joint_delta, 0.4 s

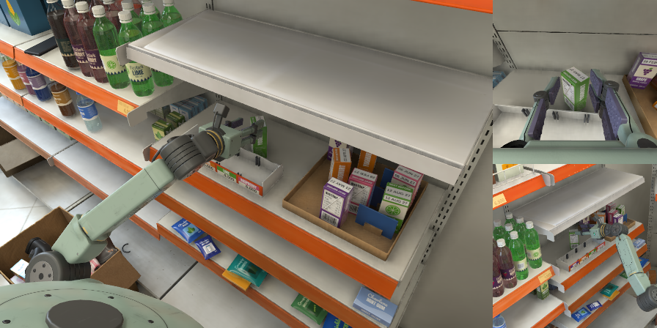R joints -69 97 50 117 106 61 -38, 785 7 887, 90 -32 -29, -33 -94 -1, 48. Torso joints 279. Base. Camera 70 -172 1417, 72 19 -67, 22 -97 -4

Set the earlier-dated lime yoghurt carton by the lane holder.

R538606538547641638236500 B500500500
